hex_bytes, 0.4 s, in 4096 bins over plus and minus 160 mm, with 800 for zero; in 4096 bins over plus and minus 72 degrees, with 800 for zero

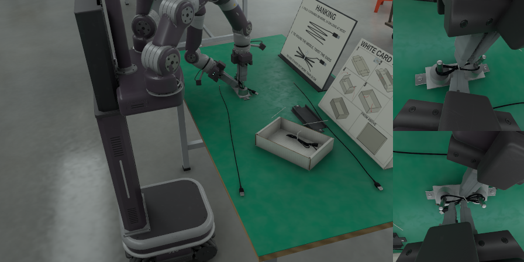R 145 772 1518, 0 100 0, -37 0 93, 12. L 110 803 1526, 78 61 -14, -12 -6 -99, 0. Base. Camera 838, -4 56 82, 100 7 0

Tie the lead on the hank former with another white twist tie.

84E8427678008038AEC41800800800800800800FFF800800800
